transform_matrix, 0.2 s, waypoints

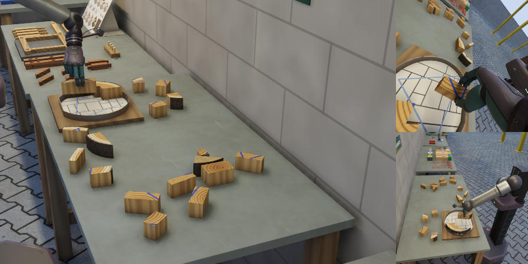R 454 112 128, -1 -3 -100, -35 -94 3, 25, tips 15 26 124, 24 66 125, 6 67 125, -10 43 56, -22 41 51. Base. Camera -123 -1878 892, 44 79 -44, 88 -48 1
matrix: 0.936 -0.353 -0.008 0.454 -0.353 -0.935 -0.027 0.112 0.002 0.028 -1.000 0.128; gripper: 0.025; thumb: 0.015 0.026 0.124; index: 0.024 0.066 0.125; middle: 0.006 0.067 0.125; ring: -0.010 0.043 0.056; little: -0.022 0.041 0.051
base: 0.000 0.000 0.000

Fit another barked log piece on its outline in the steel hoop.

matrix: 0.983 -0.185 -0.005 0.458 -0.185 -0.982 -0.029 0.181 0.001 0.029 -1.000 0.128; gripper: 0.011; thumb: 0.019 0.051 0.116; index: 0.022 0.054 0.122; middle: 0.006 0.056 0.121; ring: -0.010 0.044 0.055; little: -0.021 0.041 0.051
